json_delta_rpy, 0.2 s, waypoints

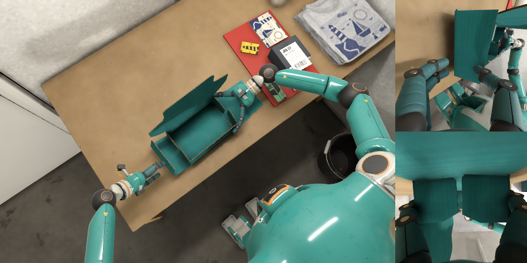R 506 -87 42, 1 90 -44, -100 1 0, 126, tips 0 -85 139, 12 82 141, -12 85 138. L 475 233 82, 3 -77 -64, 2 -64 77, 45, tips 0 31 145, 12 -30 146, -12 -31 146. Base. Camera 289 199 1112, 20 -15 -97, -61 -79 0

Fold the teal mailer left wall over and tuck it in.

{"right": {"position": {"x": -0.3, "y": 0.1, "z": -2.0}, "rotation": {"roll": -0.1, "pitch": -0.1, "yaw": -0.1}, "thumb": {"thumb_x": 0.0, "thumb_y": 17.0, "thumb_z": 7.0}, "index": {"index_x": 0.0, "index_y": -20.0, "index_z": 8.0}, "middle": {"middle_x": 0.0, "middle_y": -11.0, "middle_z": 5.0}}, "left": {"position": {"x": 0.0, "y": 0.0, "z": -8.0}, "rotation": {"roll": -0.1, "pitch": -0.1, "yaw": 0.0}, "grip": 0.27, "thumb": {"thumb_x": 0.0, "thumb_y": -9.0, "thumb_z": -2.0}, "index": {"index_x": 0.0, "index_y": 8.0, "index_z": -1.0}, "middle": {"middle_x": 0.0, "middle_y": 8.0, "middle_z": -1.0}}}
